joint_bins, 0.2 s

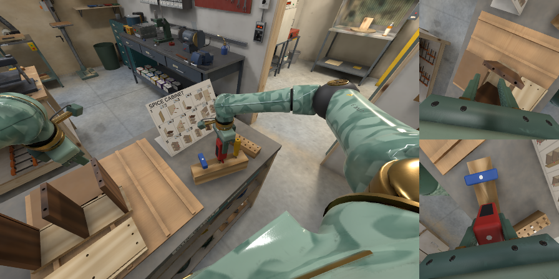R joints 79 53 -98 91 106 -85 -16, 467 -318 1045, 2 0 -100, 99 -15 2, 42. L joints 84 33 -83 96 95 -99 27, 545 144 1184, 39 -1 -92, -85 -41 -35, 40. Torso joints 511. Base. Head -30 45. Camera 93 -41 1552, 61 -35 -71, -50 -87 0

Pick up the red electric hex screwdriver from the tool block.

134 131 129 132 134 121 131 3 128 128 128 128 128 128 128 92 128 128 128 128 128 128
